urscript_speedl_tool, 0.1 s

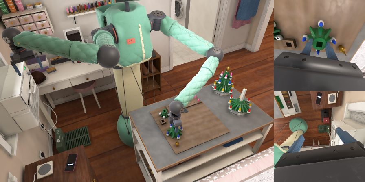R -666 584 931, 0 100 0, -88 0 -47, 110. L 171 1112 872, 0 100 0, 22 0 -98, 43. Base. Camera 1977, -6 65 76, 100 9 0

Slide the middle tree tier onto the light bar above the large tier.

speedl(in_tool([0.000, 0.000, 0.000, 0.00, 0.00, 0.00]), a=5) # right
rq_move(0) # right
speedl(in_tool([0.002, 0.000, -0.045, 0.00, 0.00, 0.00]), a=5) # left
rq_move(179) # left
set_base([0.000, 0.000, 0.00])
